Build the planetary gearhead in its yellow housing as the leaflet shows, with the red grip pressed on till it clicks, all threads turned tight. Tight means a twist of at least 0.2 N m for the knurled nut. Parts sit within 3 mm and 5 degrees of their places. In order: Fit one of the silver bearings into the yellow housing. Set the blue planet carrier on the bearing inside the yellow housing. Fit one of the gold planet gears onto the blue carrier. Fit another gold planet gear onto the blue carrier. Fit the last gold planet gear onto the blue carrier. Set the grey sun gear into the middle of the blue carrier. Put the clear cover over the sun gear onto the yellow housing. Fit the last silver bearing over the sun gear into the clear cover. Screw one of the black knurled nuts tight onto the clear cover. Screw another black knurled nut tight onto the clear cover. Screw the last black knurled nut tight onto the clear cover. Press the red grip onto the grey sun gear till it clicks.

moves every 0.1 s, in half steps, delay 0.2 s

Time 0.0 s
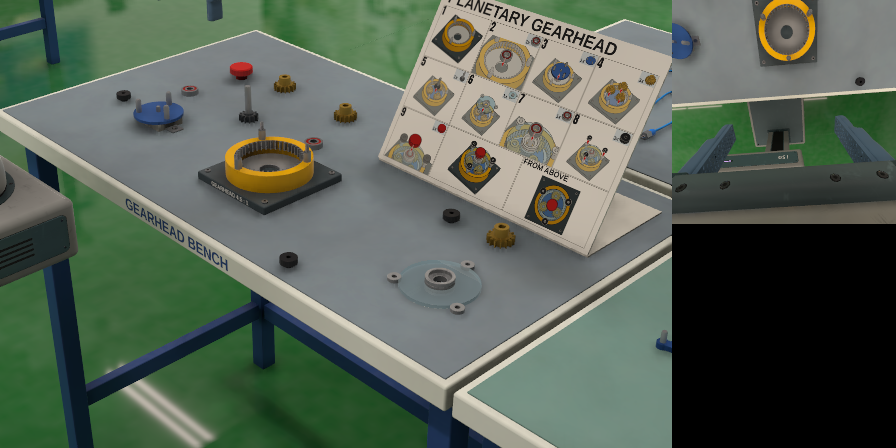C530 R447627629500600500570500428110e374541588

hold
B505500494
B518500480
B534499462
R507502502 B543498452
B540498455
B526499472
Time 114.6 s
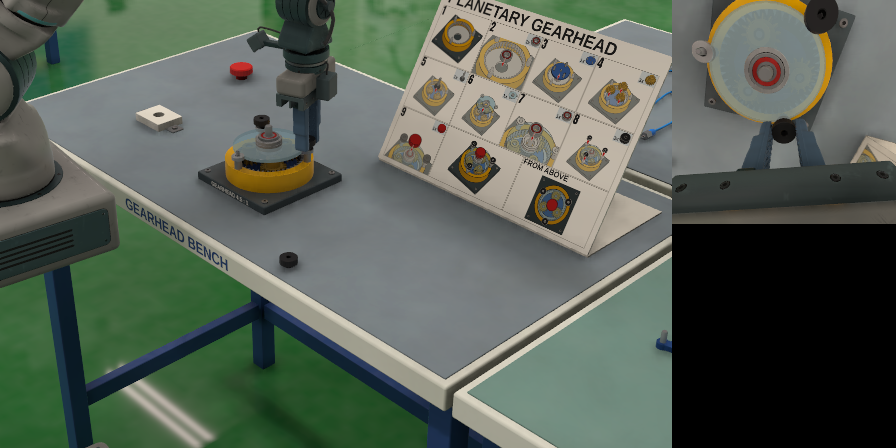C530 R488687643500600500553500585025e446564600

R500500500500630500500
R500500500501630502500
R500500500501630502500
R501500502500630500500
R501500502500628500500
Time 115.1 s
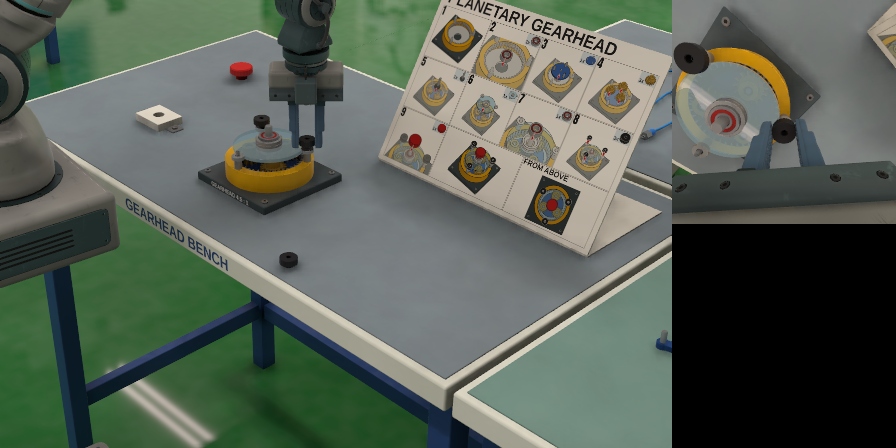C530 R488687643500600500598500478025e440561612

R501500502501628502500
R501500502503628500500
R501500502503630500500
R501500502503630500500
R501500502503630500500
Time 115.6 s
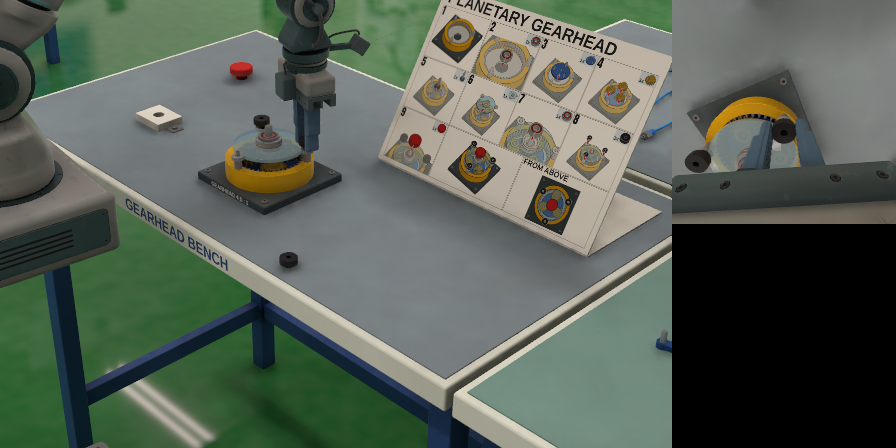C530 R488687643500600499534500406025e436561620

R503500500502628499500
R503500500502628499500
R502500499502630499500
R502500499502630499500
R500500500502630499500
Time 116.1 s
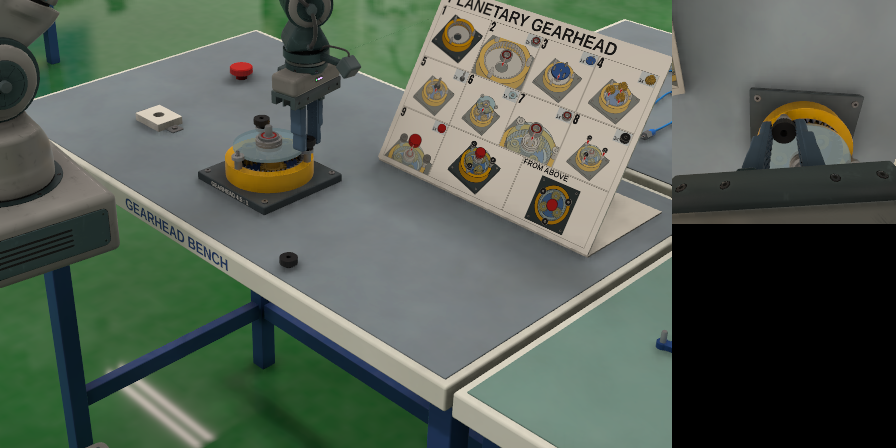C530 R488687643500600499431499428025e432562631

R500500500502628499500
R500500500502628499500
R500500500502620499500
R500500500500580500500
R500500500499534498500
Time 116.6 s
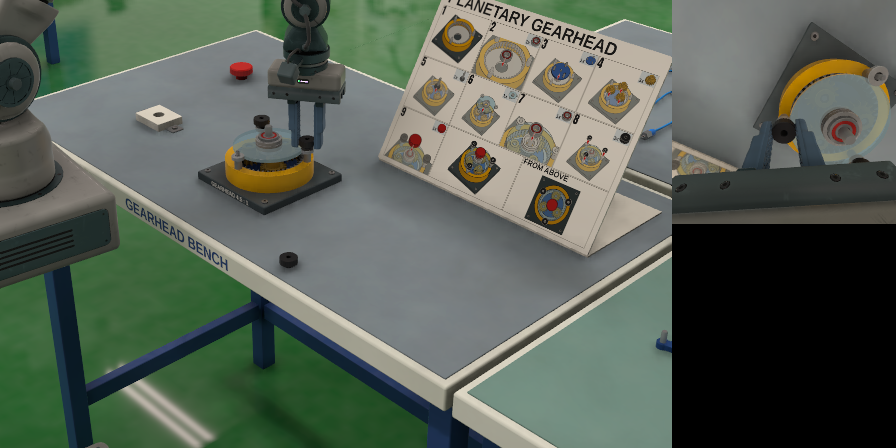C530 R488687643499600500405499531025e427565641

hold
hold
R500500500499450498513
R500500500499400498500
R502500499499372498500
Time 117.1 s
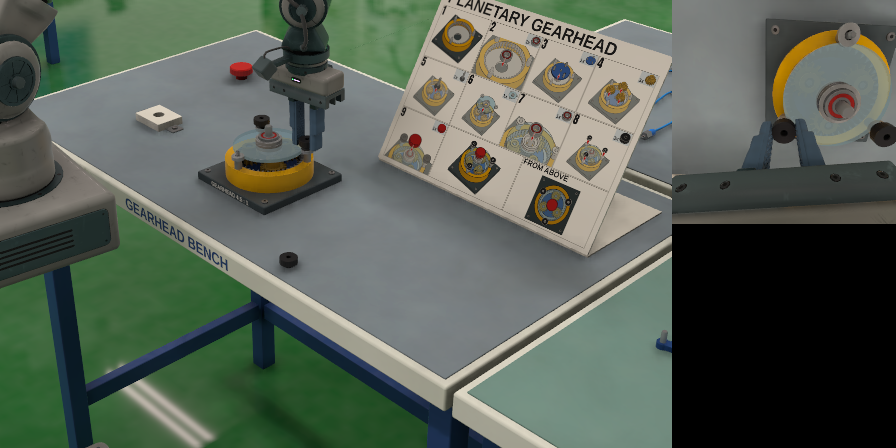C530 R488687643500600500421500561026e426566644

R502500499500372500500
R500500500500372500500
R500500500500370500500
R499500498499370498500
R500498500499370498500
